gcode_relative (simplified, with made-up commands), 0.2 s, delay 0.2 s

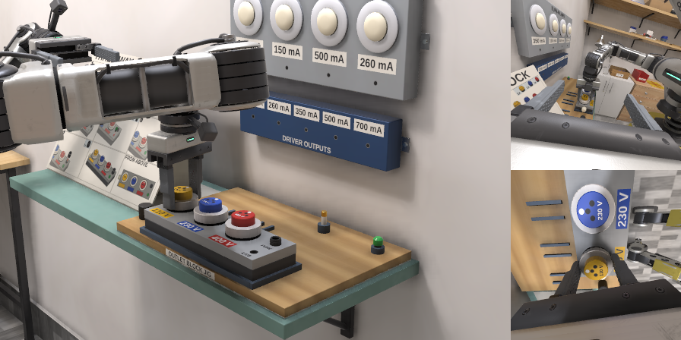R 421 -50 81, 0 -1 -100, -97 -23 0, 55. L 386 207 293, 8 -99 -7, -100 -8 1, 110. Camera -225 -1053 506, 60 74 -30, 78 -63 0

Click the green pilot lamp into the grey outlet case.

T1 G91 G1 X0.0 Y0.0 Z0.0 A0.0 B0.0 C0.0 S66.4
